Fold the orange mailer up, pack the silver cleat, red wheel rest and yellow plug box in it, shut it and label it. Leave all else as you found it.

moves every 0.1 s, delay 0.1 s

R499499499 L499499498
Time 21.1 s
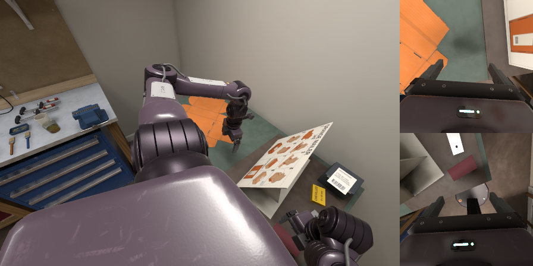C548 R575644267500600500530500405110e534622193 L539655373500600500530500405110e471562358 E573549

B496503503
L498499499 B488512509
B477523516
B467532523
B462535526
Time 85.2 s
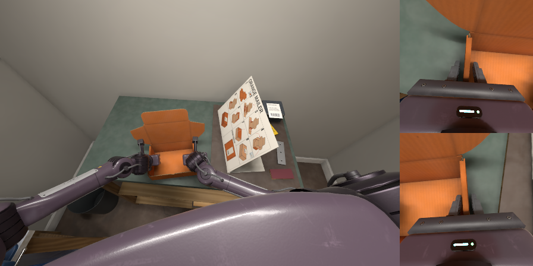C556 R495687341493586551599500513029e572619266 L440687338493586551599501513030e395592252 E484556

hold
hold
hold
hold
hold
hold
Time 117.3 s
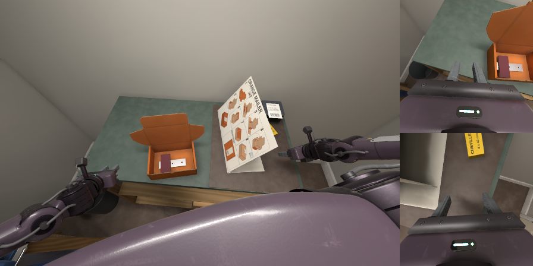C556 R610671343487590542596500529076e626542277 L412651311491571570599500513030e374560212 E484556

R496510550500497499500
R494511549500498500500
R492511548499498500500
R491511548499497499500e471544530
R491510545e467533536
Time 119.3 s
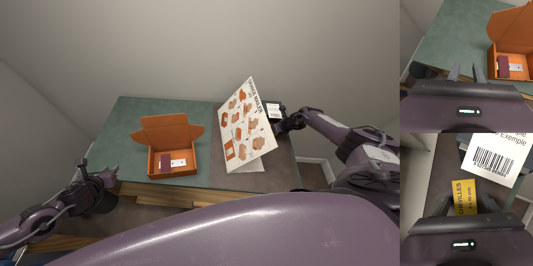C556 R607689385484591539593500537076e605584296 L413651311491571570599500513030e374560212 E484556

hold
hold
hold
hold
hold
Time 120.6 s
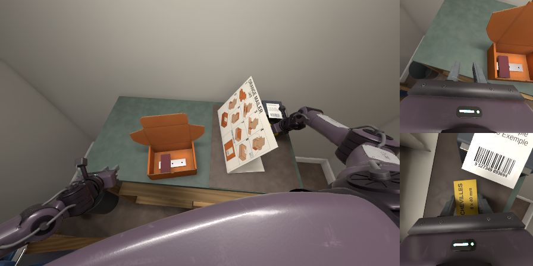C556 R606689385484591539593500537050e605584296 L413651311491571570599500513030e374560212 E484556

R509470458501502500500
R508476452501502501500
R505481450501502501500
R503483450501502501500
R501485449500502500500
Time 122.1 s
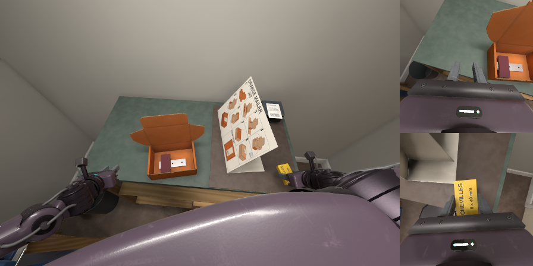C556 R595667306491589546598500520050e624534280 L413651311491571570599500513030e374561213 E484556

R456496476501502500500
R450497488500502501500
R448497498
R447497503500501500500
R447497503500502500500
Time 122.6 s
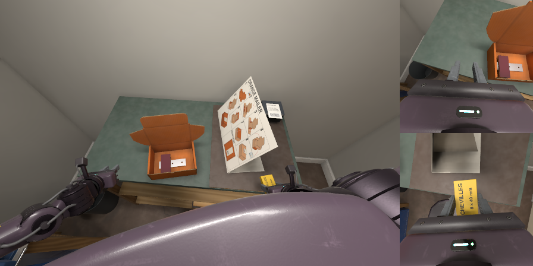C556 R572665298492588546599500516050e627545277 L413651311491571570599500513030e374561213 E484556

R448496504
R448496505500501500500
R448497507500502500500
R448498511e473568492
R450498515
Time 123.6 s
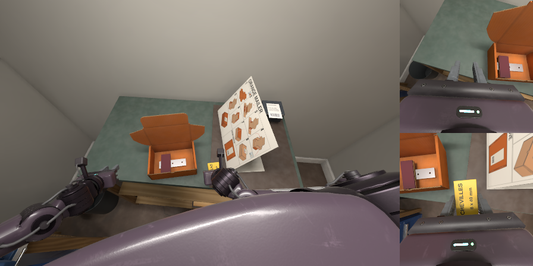C556 R516662312495589545599500512050e603602274 L413651311491571570599500513030e374560213 E484556

R455497523
R454497524499500501500
R454500525499499501500
R456505523498499500500
R464518520
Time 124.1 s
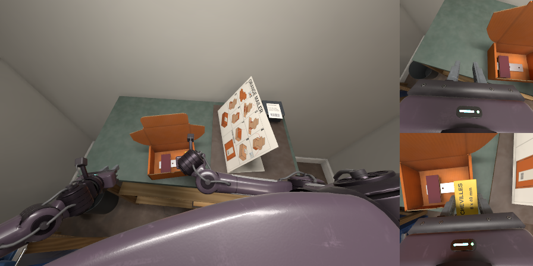C556 R490662326495590543599500513050e577615277 L413651311491571570599500513030e375560212 E484556

R474533515500500501500
R487544509e477507484
R498549503
R503540500
R503524499500500501511
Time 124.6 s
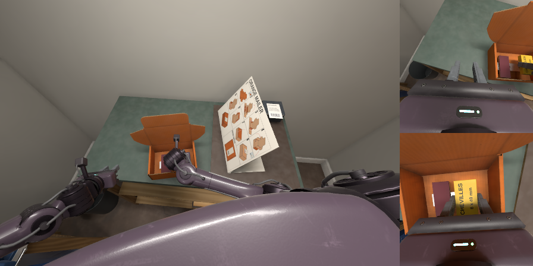C556 R477681334495591542599500513050e560620272 L413651311491571570599500513030e375560212 E484556

R502510499
R502504499
hold
hold
hold
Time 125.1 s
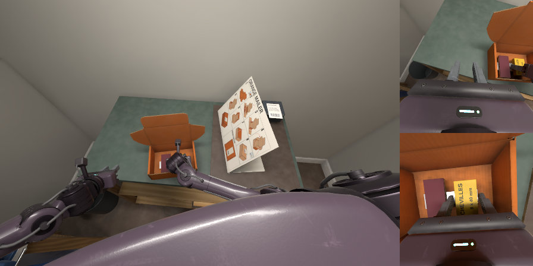C556 R477688334494591542599500513061e558621269 L413651311491571570599500513030e375560212 E484556

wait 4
R502499500
R503499500
hold
hold
hold
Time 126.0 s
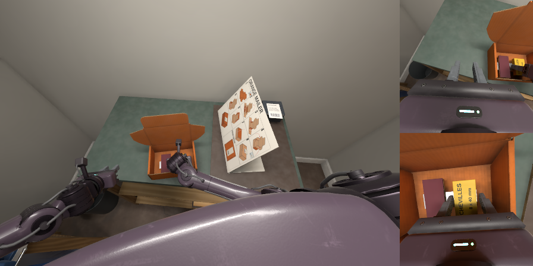C556 R478688334494591542599500513061e558621269 L413651311491571570599500513030e375560212 E484556

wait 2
Le501504496
hold
Le502506494
hold
Le503508493
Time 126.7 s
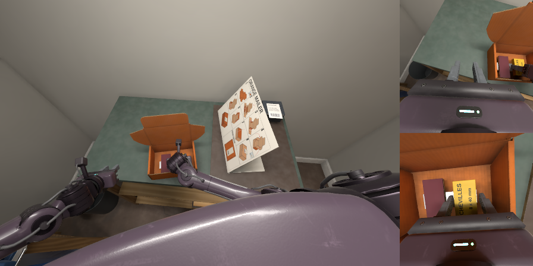C556 R478688334494591542599500513061e558621269 L413651311491571570599500513030e375562211 E484556

hold
Le504509493
Le504509492
Le504509492
Le504509491
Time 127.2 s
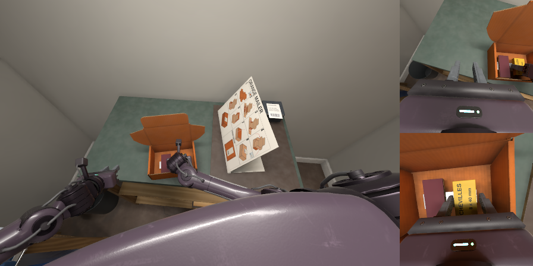C556 R478688334494591542599500513061e558621269 L413651311491571570599500513030e377567206 E484556

Le506512490
Le507513489
Le508514488
Le510516487
Le513519485
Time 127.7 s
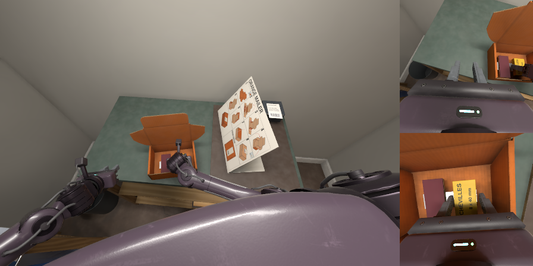C556 R478688334494591542599500513061e558621269 L413651311491571570599500513030e380572201 E484556

Le516522483
Le520525482
Le524527482
Le527528483
Le530529485
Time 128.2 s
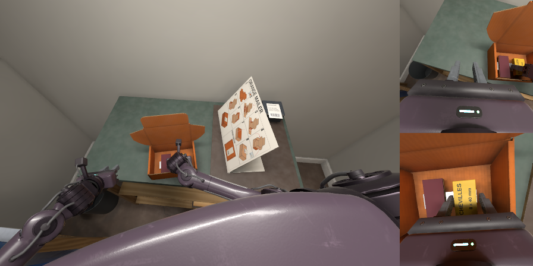C556 R478688334494591542599500513061e558621269 L413651311491571570599500513030e393587190 E484556

Le534529486
Le537528489
R501500500 Le538527492
Le532522495
hold
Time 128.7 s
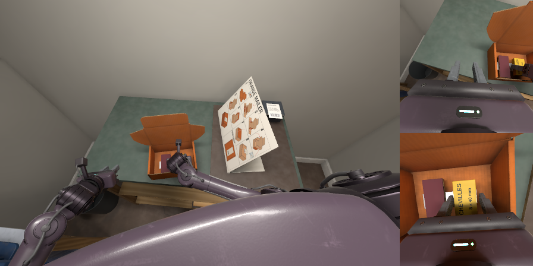C556 R478688334494591542599500513061e558621269 L413651311491571570599500513030e412601184 E484556

hold
hold
R501477498
R502456497
R504449497
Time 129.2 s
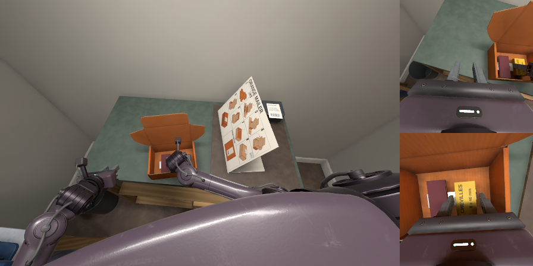C556 R478678333494591542599501513061e561620271 L413651311491571570599500513030e413601184 E484556

R508451500501499500494 L504497500501500500470
R512460505504495501500 L517488507502500500500
R515472509507490503500 L532478514504500501500
R519480512508488505500 L539474518505500501500
R521484513509487505500 L541474517505500501500
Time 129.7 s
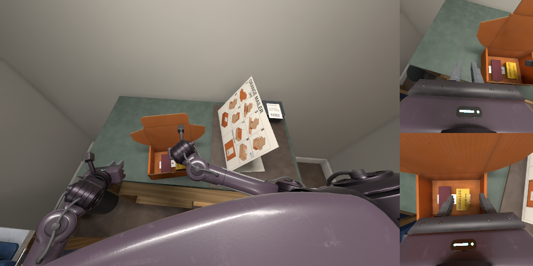C556 R483660336487587547597503523057e570618274 L422645316491568573599500513014e415604185 E484556

R521486513510487505500 L540473517505500501500
R520486513511487506500e517500461 L537473518505500501500
R520487513510487505500e513498463 L534472522505500501500
R521487514510487505500e509497469 L531471525505500501500
R521487514510486505500 L525469528505500500500
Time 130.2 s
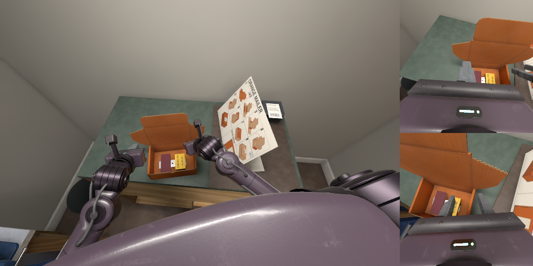C556 R494653344465575556588505547055e579619255 L442630327490561579599500513000e417612199 E484556

R520487512510486505500 L521468530505500500500
R520487511509487505500 L519467532505500501500
R520487511509487505500 L517467532505500501500
R520486511509486505500 L516466532505500501500
R519487509509487505500 L514470531505500500500
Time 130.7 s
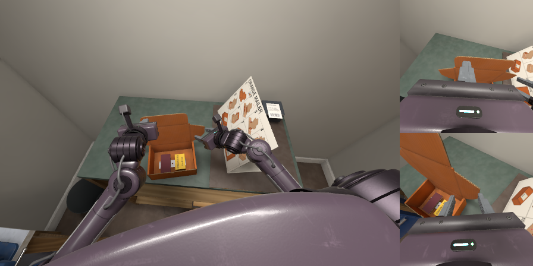C556 R506645352442559556570502571055e589614249 L453610347489552585599500513000e418616232 E484556

R512492505505492503500 L508493528503500500500
L500517524
R499498499501500500500 L496529521
L495529516501500500500
R498499498 L499519498503500500500
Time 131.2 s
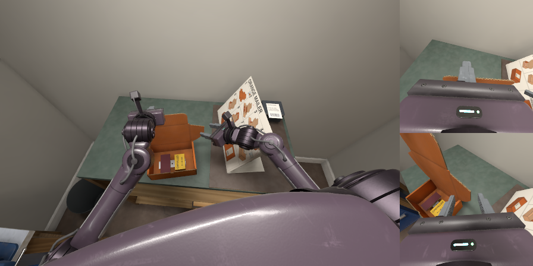C556 R509643353436554555565500576055e592612250 L454616360488550586599500513000e426618237 E484556

L502508478504500500500
L503503467505500500500
L503504467505500501500
L502504475507500501500
L501503484510500501500
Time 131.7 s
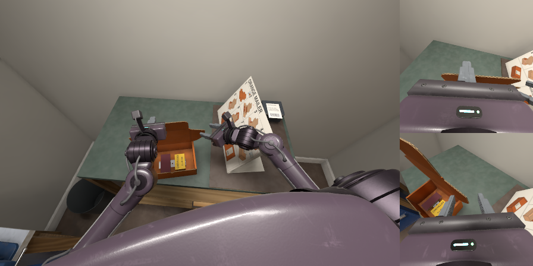C556 R509643353436554555565500576055e592613250 L456619349488542590599500513000e422618227 E484556

L501503488512500501500
L501504488512500502500
L501507489513500502500
L501510490513500502500
L501513490513500502500
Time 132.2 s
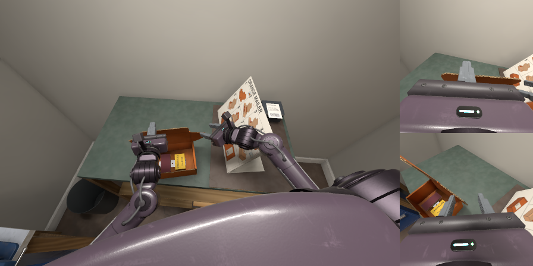C556 R509643354436554555565500576055e592613251 L457619343487518598599500514000e419617218 E484556

L501517491513500502500
L501526491510500502500
L501531491508500501500
L501530492505501500500
L500526494
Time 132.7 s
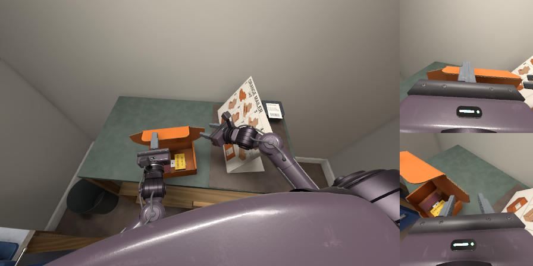C556 R509643354436555555565500576055e592613251 L457629338486497599599500514000e421617212 E484556

L500523498500500500500
L499521502
L498519506
L498516505
L501505487e496498494
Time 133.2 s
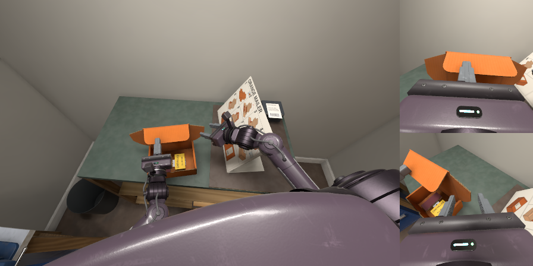C556 R509643354436554555565500576055e592613251 L457640339487496599599500513000e424618214 E484556

L502494467499501500540
L491493466495506501540
L479497476491511502540
L473500484489513503540
L472501486489513503540
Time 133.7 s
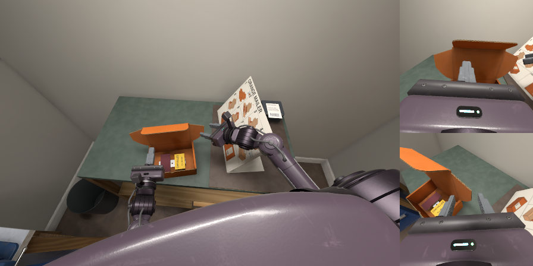C556 R509643354436554555565500576055e592613251 L452639327498505600600503502000e411611205 E484556

L472500489489513503540
L474501493489513503534
L475501503489513502500
L477502512489513502500
L480502519489514503500
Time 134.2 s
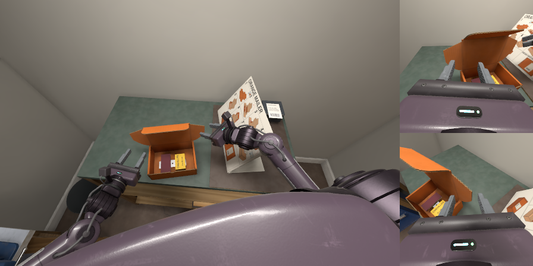C556 R509643354437554555565500576055e593613251 L438640325521527594597506476054e387587204 E484556

L482503523489514503500
L483503524488513503500
L484503523488513503500
L485503522488514503500
L486502520489513503500
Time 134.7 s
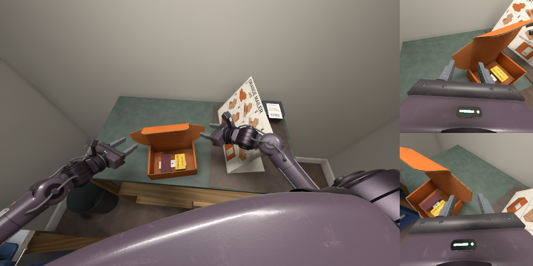C556 R509643353437555555565500576055e593613250 L427642337541547578588503452054e381580214 E484556

L492500512493507502500
hold
L501500498
hold
hold
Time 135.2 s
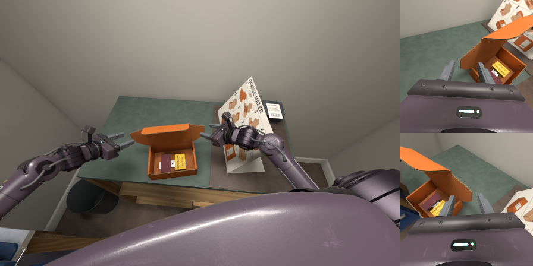C556 R509643353437555555565500576055e593612250 L424642342547554570583500444054e380581222 E484556

hold
hold
R500501500
hold
R501499499
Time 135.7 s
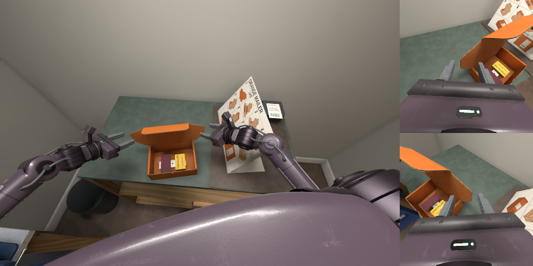C556 R509643353437555555565500576055e593613250 L424643342547554570583500444054e381581222 E484556

hold
hold
R490508508 L508508510500501500500
R480517516 L516516521
R478518516 L519517522
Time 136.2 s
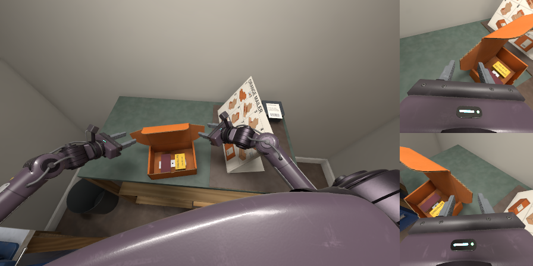C556 R504647357436554555565500576055e589615255 L427646347548554569582500443054e383586228 E484556

R481513509 L517513515500499500500
R487506496500503500500 L515506500500497501500
R493501484499506500500 L513500487500494501500e499500492
R496498479499509499500 L510498481499491501500
R496498480499511498500 L510499481498489501500
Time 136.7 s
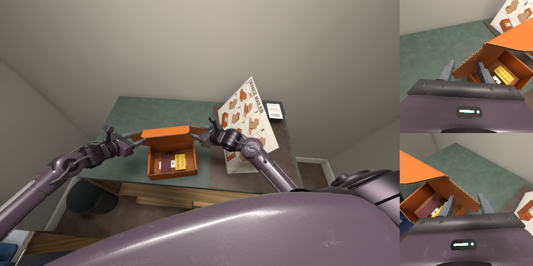C556 R498651355440555558570500572055e584617252 L434650347542555572586500449055e386589228 E484556

R494500485498511499500 L510499487498489500500
R493501490498510499500 L510500492498490500500
R493500492499509499500 L512500494498491500500
R492500491499510500500 L514500494498490500500
R490500490498513499500 L516500493498487500500
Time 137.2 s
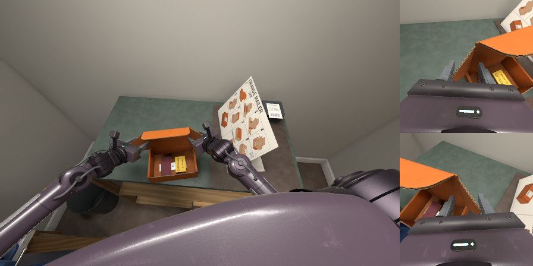C556 R496650350455559567583500556055e579618243 L437650342526559576595500468055e386590223 E484556

R487501489497516499500 L518500493498484501500
R484501491497518499500 L520500496498482501500
R483501493497517499500 L519500498498483500500
R489501496498511499500 L513500499498490500500
L505500500499496500500
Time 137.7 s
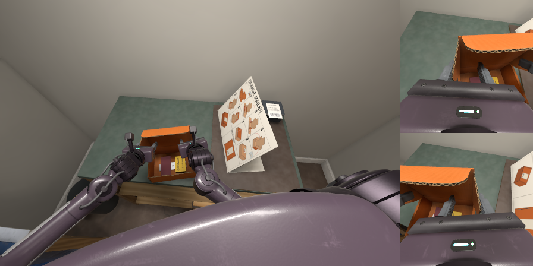C556 R488651345477563574596500529055e562622244 L446650340502563578600500497055e394600224 E484556

hold
hold
hold
hold
R505499497499506500500 L498499497499494500500
